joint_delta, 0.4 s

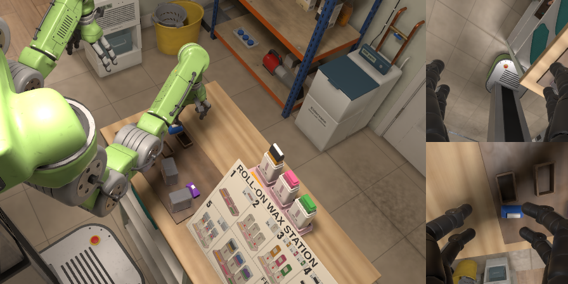R joints -25 17 39 50 129 135 -10, 545 18 114, 0 0 -100, -96 27 0, 61, tips 19 -38 146, 18 38 146, -18 38 146, -18 -38 146. L joints 26 -38 93 62 110 159 -160, 392 348 195, 0 0 -100, 42 -91 0, 126, tips 18 74 147, 18 -74 147, -18 -74 147, -18 74 147. Torso joints 815. Base. Camera 14 -590 1133, 42 38 -82, 77 -63 10

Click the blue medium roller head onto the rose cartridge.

R438538403504565400635501t500500500i500500500m500500500r500500500 L500500500500500500500500 B500500500
